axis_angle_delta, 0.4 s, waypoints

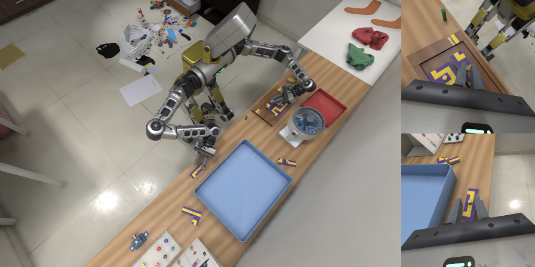R 375 -443 61, 25 -76 -60, -95 -32 0, 28. L 424 181 64, -50 -47 -72, -69 73 0, 11. Base. Camera 567 -647 1090, -28 30 -91, 72 69 1

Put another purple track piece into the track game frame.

left position: 0.1 0.0 -1.1; rotation: 0.49 -0.06 -0.87 0.1; gripper: 0.0
base: 0.0 0.0 0.0
